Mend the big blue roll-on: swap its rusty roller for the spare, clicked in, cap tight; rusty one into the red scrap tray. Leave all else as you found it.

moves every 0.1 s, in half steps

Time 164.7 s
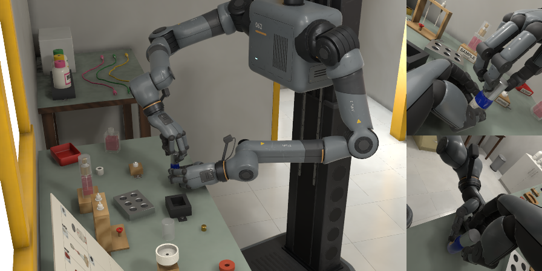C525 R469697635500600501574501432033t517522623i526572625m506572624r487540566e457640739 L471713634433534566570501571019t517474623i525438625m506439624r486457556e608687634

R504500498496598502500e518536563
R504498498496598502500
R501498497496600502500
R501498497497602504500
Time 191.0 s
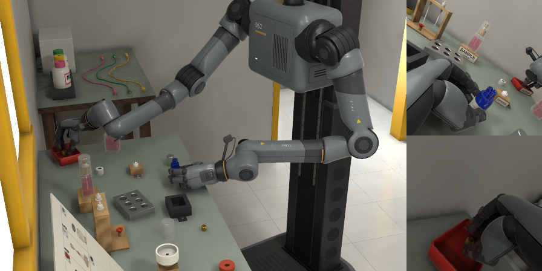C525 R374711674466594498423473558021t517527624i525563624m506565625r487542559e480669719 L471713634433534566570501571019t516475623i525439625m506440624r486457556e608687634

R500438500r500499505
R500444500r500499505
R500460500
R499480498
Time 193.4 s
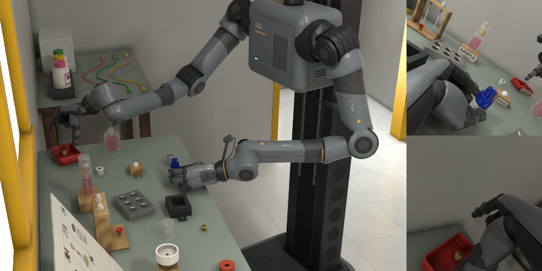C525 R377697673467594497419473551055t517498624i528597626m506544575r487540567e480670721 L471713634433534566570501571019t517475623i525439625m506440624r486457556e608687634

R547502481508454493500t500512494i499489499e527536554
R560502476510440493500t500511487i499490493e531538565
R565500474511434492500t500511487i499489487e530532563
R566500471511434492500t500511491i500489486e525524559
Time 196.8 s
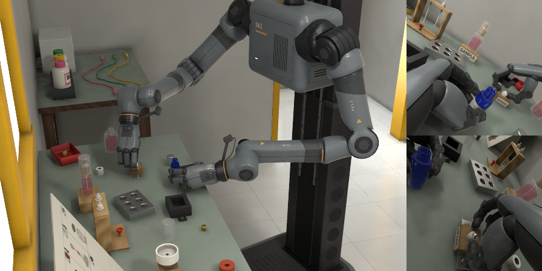C525 R435714647500600499492499400011t518527607i526565608m506544575r487540567e479671749 L471713634433534566570501571019t516475623i525439625m506439624r486457556e608687634

R500500500
Rt500499500i500496500
Ri500495500 L502506499
Ri500495500
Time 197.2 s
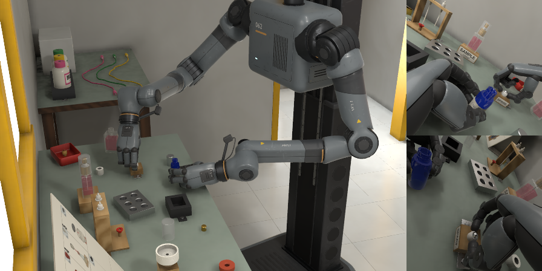C525 R435714647501600500492500400008t517527608i525560609m506544575r487540567e479671749 L471713634433534566570501571019t516475623i525439625m506440624r486457556e608687634

Ri500495500
Ri500495500
Ri500499500 L500506500
R499502503t500503499i500499499m500500499r500500499
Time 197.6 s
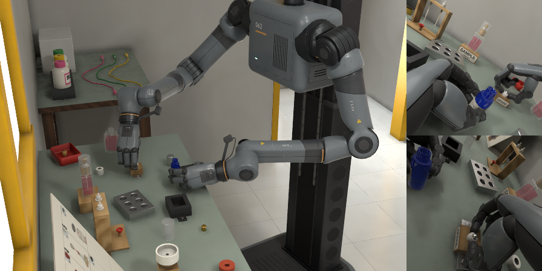C525 R436714646501600500492500400007t517526608i525555609m506544575r487540567e479671749 L471713634433534566570501571019t516475623i525439625m506440624r486457556e608687634

Rt500505498i500498498m500500497r500500497 L500506500
Rt500504499
Ri500496498m500500497r500500497
Rm500500497r500500497
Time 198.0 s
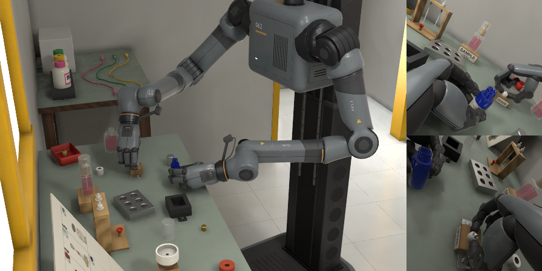C525 R436714647501600500492500400005t517529607i525557609m506544572r487540564e479671749 L471713634433534566570501571019t516475623i525439625m506440624r486457556e608687634

Rt501502499m500500497r500500497
R499500498m500500497r500500497
R499498498
R499494498i500496498m500500497r500501498
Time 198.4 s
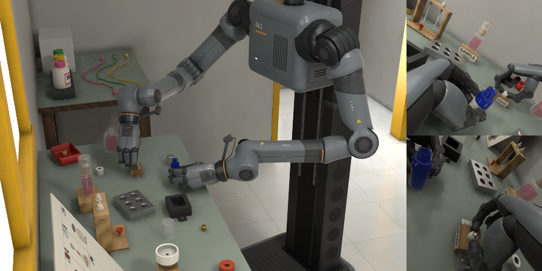C525 R435714647501600500492500400005t517530607i525557609m506544569r487540561e479671749 L471713634433534566570501571019t516475623i525439625m506440624r486457556e608687634

R500486500
R500476500
R499448498m500500498r500501498
R499420498
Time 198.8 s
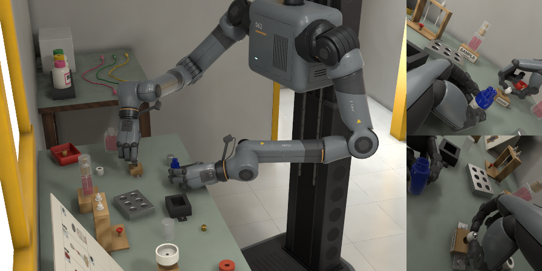C525 R436707647500600500492500400004t517530607i525557609m506544566r487542559e477670749 L471713634433534566570501571019t516475623i525439625m506440624r486457556e608687634

R514412492500498500500
R533424485500494500500
R557456478500488500500 L502506499
R577484470500482500500
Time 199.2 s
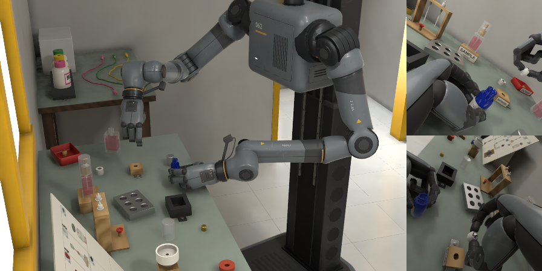C525 R443692644500600499497499400004t517530607i525557609m506544565r487542557e474667748 L471713634433534566570501571019t516475623i525439625m506440624r486457556e608687634

R587496467502480499500
R588498466502482499500
R580502468500484500500
R569504472499484498500
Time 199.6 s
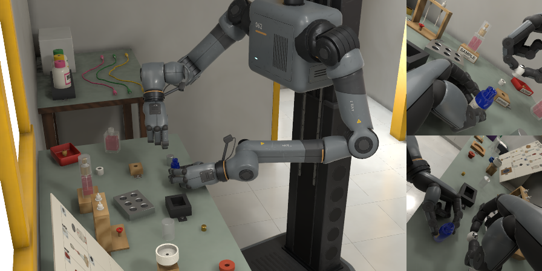C525 R462691637500600500511500401004t517530607i525557609m506544565r487542557e476669744 L471713634433534566570501571019t516475623i525439625m506440624r486457556e608687634

R547516481499488498500
R525530491
R508530498 L500506500
R503522501
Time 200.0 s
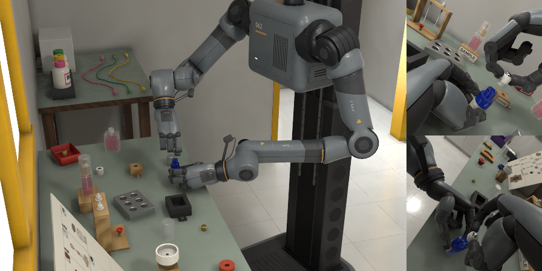C525 R469696634500600500516500401004t517530607i525557609m506544565r487542557e478671743 L471713634433534566570501571019t516475623i525439625m506440624r486457556e608687634

R500512500 L500506500
hold
hold
hold
R497504499
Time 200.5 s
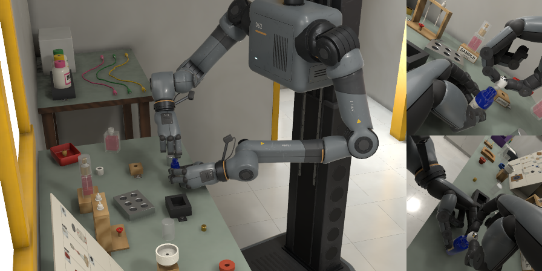C525 R469698634500600500516500401004t517530607i525557609m506544565r487542557e478672743 L471713634433534566570501571019t516475623i525439625m506440624r486457556e608687634

R496506497
R499506498
R499506498
R500508500
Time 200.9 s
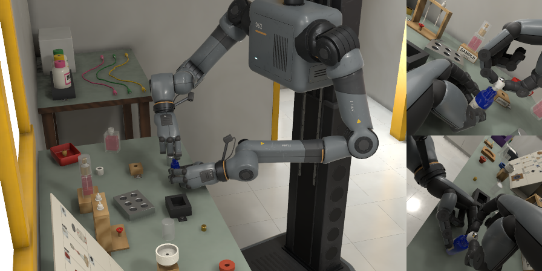C525 R468699634500600500516500401004t517530607i525557609m506544565r487542557e479672743 L471713634433534566570501571019t516475623i525439625m506440624r486457556e608687634

R500508500
R500508500
R499508498
R499508498
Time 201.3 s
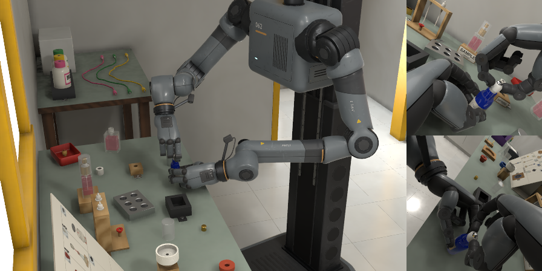C525 R468701634500600500516500401004t517530607i525557609m506544565r487542557e479672743 L471713634433534566570501571019t516475623i525439625m506440624r486457556e608687634

R500506500
hold
hold
hold
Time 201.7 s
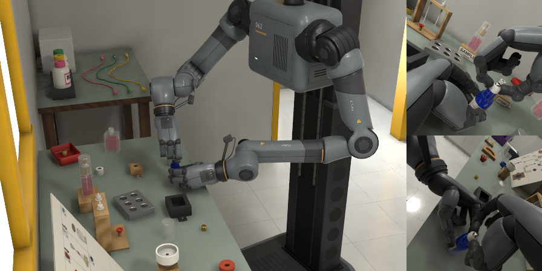C525 R469701634500600500516500401004t517530607i525557609m506544565r487542557e479673744 L471713634433534566570501571019t516475623i525439625m506440624r486457556e608687634

Rt501501500i500498499
Rt501500500i500499500
Rt500499500i500501500
R499502498500498500500t500498500i500502500
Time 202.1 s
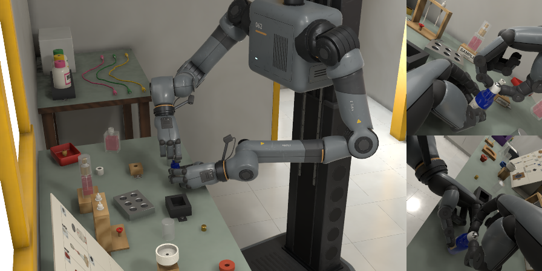C525 R469701634500600500516500401006t517529608i525558609m506544565r487542557e479673744 L471713634433534566570501571019t516475623i525439625m506440624r486457556e608687634

Rt500497500i500502500
R500500500t500497500i500503500
R500494500t500496500i501507500m500500504r500499503
R500488500t500499500m500500506r500499505
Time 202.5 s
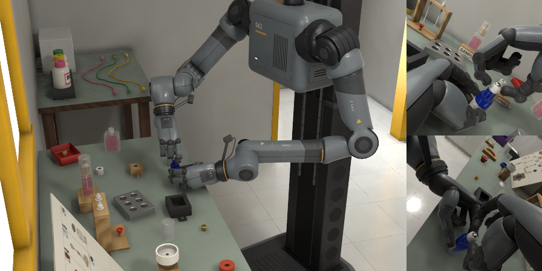C525 R469701634500600500517500401013t517524608i525564609m506544567r487542559e479672743 L471713634433534566570501571019t516475623i525439625m506440624r486457556e608687634

R499480498t500501500m500499507r500499505
R497476499t500502500m500500505r500499505
R498474501m500500504r500499504
R500474500
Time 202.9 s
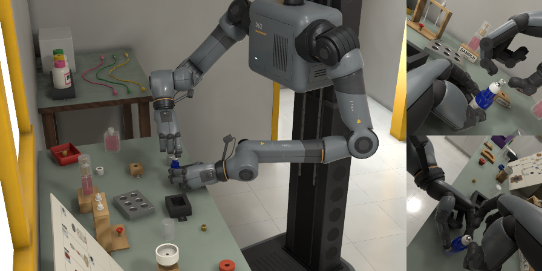C525 R469695634500600500517500401012t517526608i526566609m506543574r487540565e478671743 L471713634433534566570501571019t516475623i525439625m506440624r486457556e608687634

R505474504r500500502
R507478510
R507488508
hold
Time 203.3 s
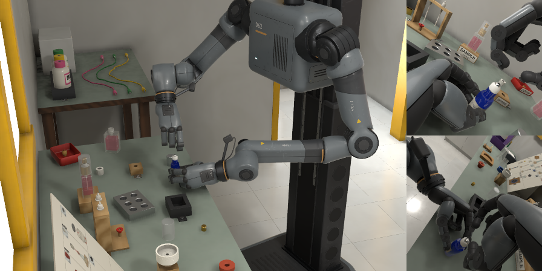C525 R470691636500600500517500401012t517526608i526566609m506544575r487540567e477670744 L471713634433534566570501571019t516475623i525439625m506439624r486457556e608687634

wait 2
Rt500500501i500502502m500500501
Rt500494508i501509510m500501512
Rt499480515i502524516m500510532
Rt500471513i503531511m500539545
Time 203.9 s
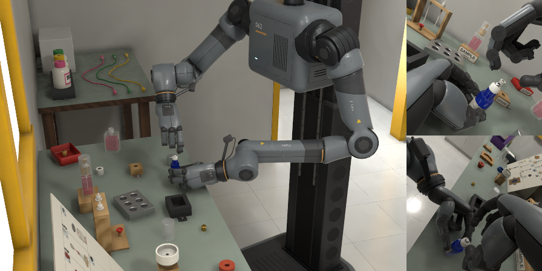C525 R470691636500600500517500401027t517518617i527578621m506544590r487540567e477670744 L471713634433534566570501571019t516475623i525439625m506440624r486457556e608687634

Rt500469505i502525503m500560534
Ri501513499m500545515
Ri501507499m500527502
hold
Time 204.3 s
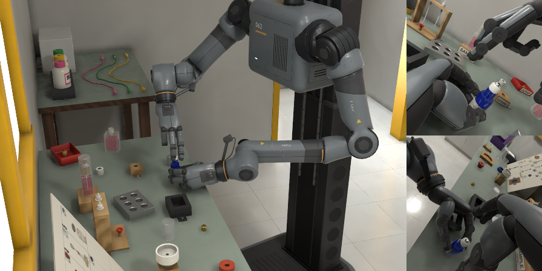C525 R470691636500600500517500401096t517488622i529605624m506602625r487540567e477670743 L471713634433534566570501571019t516475623i525439625m506440624r486457556e608687634

hold
hold
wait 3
R500500500500502500500t500510502i500497501m500497500
Rt500511502i500495501m500496500
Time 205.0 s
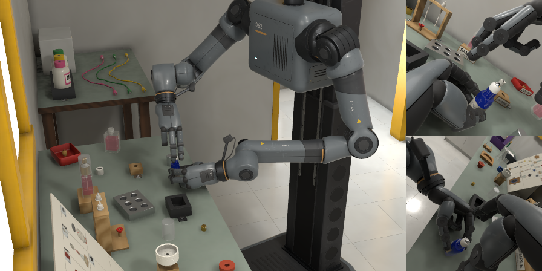C525 R470691636500600500516500401096t517490622i529603624m506606625r487540567e477671744 L471713634433534566570501571019t516475623i525439625m506440624r486457556e608687634

R500502500t500509501i500496500
R500502500500498500500t500505500i500497499m500496499 Lt507455478i497528486
Rt500504500
Rt500505500m500496500
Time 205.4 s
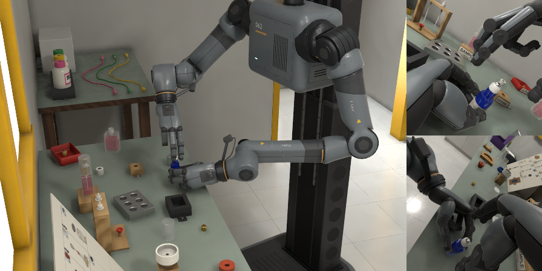C525 R470692636500600500517500401083t517500624i528596626m506601625r487540567e477671744 L471713634433534566570501571019t517475623i525439625m506440624r486457556e608687634

Rt500506500i500497499m500494500
R499502498t500506500i499495500
Rt500505500i499494500m500495500
Rt500505500i499494500m500495500
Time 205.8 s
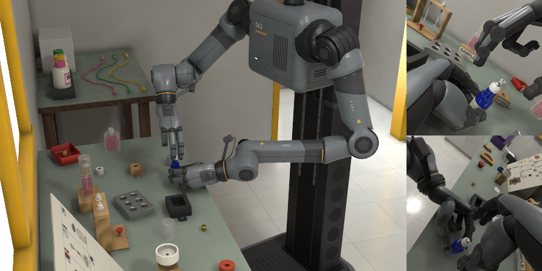C525 R470692635500600500517500401070t517507624i528592624m506594624r487540567e477671744 L471713634433534566570501571019t517475623i525438625m506440624r486457556e608687634

R500502500t500504500i499494500m500495500
Rt500504500i499494500m500495500
Rt500504500i499494500m500495500
Ri499494500m500495500
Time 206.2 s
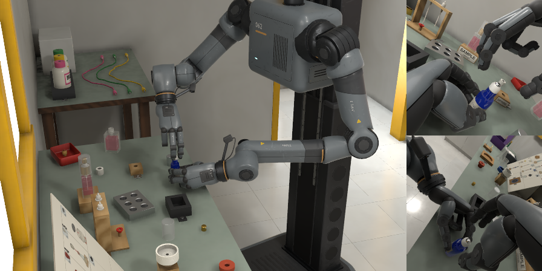C525 R470692636500600500517500401058t517512624i527584624m506588624r487540567e477671744 L471713634433534566570501571019t517475623i525438625m506440624r486457556e608687634

R498502501t500503500i499495500m500495500
Rt500503500i500495500m500495500
Rt500503500i500495500m500495500
Rt500503500i500495500m500495500
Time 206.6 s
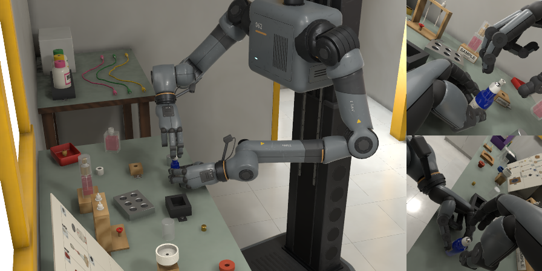C525 R470692636500600500517500401048t517515624i526577624m506581624r487540567e477671744 L471713634433534566570501571019t517475623i525438625m506440624r486457556e608687634

Rt500503500i500495500m500495500
R499502498t500504500i500495500m500495500
Rt500504500i500496500m500495500
Rt500504500i500496500m500495500
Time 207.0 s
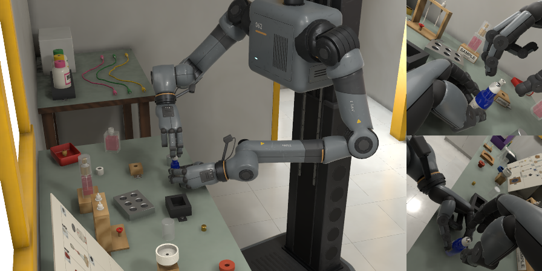C525 R470693636500600500517500401039t517519624i526572624m506576624r487540567e477671744 L471713634433534566570501571019t517475623i525438625m506440624r486457556e608687634

Rt500504500i500496500m500495500
R500502500t500504500i500496500m500495500
Rt500504500i500496500m500495500
R500502500t500504500i500496500m500495500
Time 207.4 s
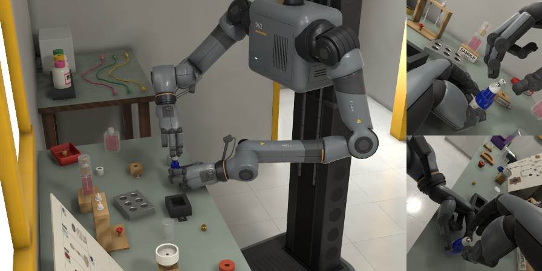C525 R470693636500600500517500401028t517523624i525567624m506569624r487540567e477671744 L471713634433534566570501571019t517475623i525438625m506440624r486457556e608687634

Rt500504500i500496500m500495500
Rt500504500i500495500m500495500
Rt500504500i500495500m500495500
R500502500t500505500i500495500m500495500
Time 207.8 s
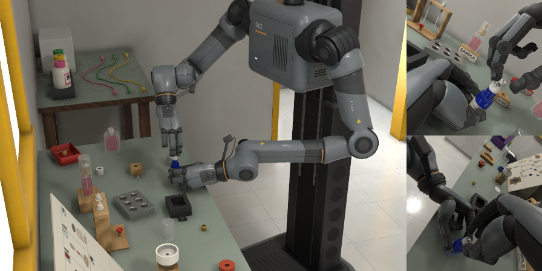C525 R470693636500600500517500401018t517528624i525562625m506563625r487540567e477671744 L471713634433534566570501571019t517475623i525438625m506440624r486457556e608687634

Rt499505500i500495500m500495500
Rt499505500i500495500m500495500
Rt500505500i500495500m500495500
R499502498t500505500i500495500m500495500
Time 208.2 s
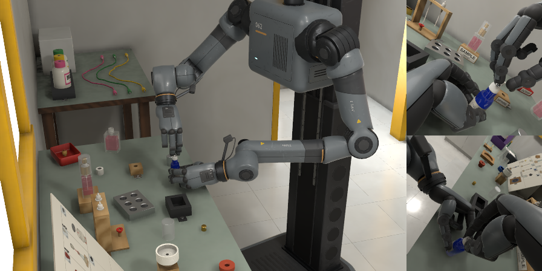C525 R470693636500600500517500401004t517535624i524555625m506556625r487540567e477671744 L471713634433534566570501571019t517475623i525438625m506440624r486457556e608687634

R499504498t500505500m500495500
R500506500t500505500
R500508500t501505499i500497499m500498499
R498510501t502519492i499490496m500491495r500500498
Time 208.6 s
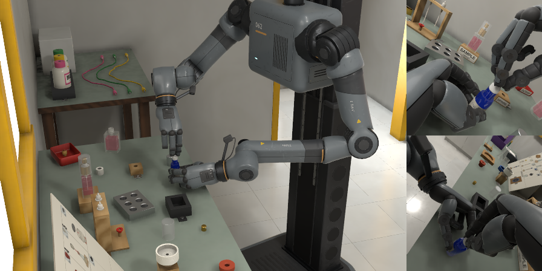C525 R470694635500600500517499401000t517540624i524552625m506551625r487540567e478671744 L471713634433534566570501571019t517475623i525439625m506440624r486457556e608687634

R498512501t505532484i499482492m500485491r500500497
R499514503t503525488i499485494m500488494r500500497
R499518503t503518492i499487495m500492496r500500497
R498522501t502513495i499490496m500496498r500500497
